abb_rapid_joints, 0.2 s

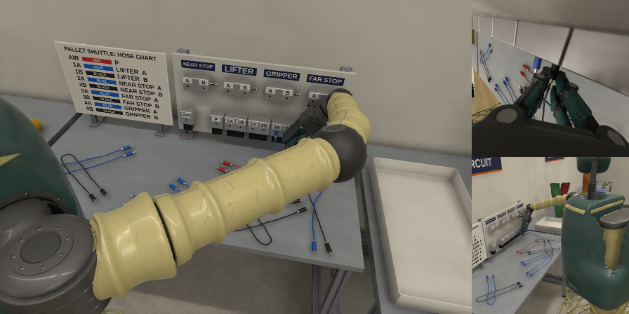R joints 92 26 64 51 -33 -75 -14, 937 -141 909, -23 57 -79, 34 -71 -62, 13. Torso joints 689. Base. Camera 3 -553 1665, 62 43 -65, 59 -81 3
MoveAbsJ [91.6,25.6,64.0,51.4,-32.7,-74.9,-14.1], vmax, fine, tool0;
g_MoveTo 12.5;
Set_torso [688.9];
Set_base [0.0,0.0,0.0];

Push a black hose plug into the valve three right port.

MoveAbsJ [91.2,24.6,64.2,49.5,-32.5,-74.9,-14.4], vmax, fine, tool0;
g_MoveTo 0.1;
Set_base [0.1,0.0,0.0];
